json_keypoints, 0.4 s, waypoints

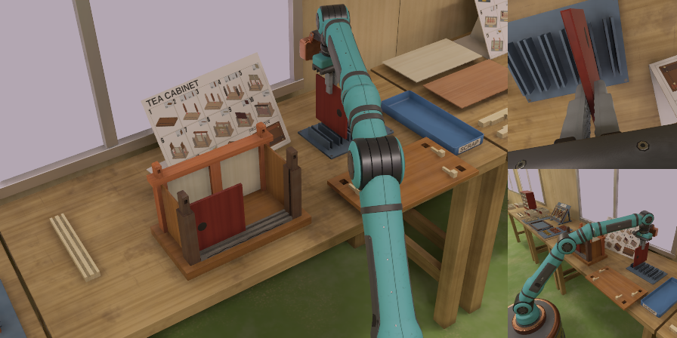R 941 -272 986, 0 0 -100, -15 99 0, 6. Base. Camera -668 596 2042, 75 -28 -59, -38 -92 -5
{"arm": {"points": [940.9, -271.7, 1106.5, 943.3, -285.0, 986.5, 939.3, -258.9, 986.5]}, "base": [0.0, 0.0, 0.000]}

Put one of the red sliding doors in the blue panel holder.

{"arm": {"points": [940.7, -271.3, 1078.3, 942.7, -281.3, 958.3, 939.6, -261.6, 958.3]}, "base": [-0.1, 0.1, 0.000]}
